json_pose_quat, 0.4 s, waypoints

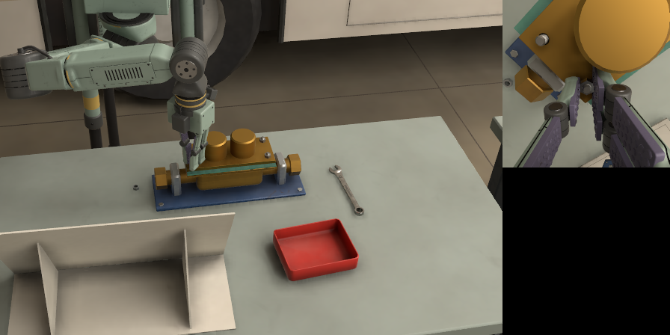R 595 169 120, -1 0 -100, 52 85 0, 11. Base. Camera 1814 242 1130, -76 3 -65, 2 100 3
{"arm": {"position": [0.595, 0.169, 0.120], "rotation": [0.004, -0.271, -0.962, 0.001], "gripper": 0.011}, "base": [0.000, 0.000, 0.000]}

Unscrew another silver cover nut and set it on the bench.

{"arm": {"position": [0.596, 0.169, 0.120], "rotation": [0.002, 0.177, -0.984, -0.001], "gripper": 0.006}}
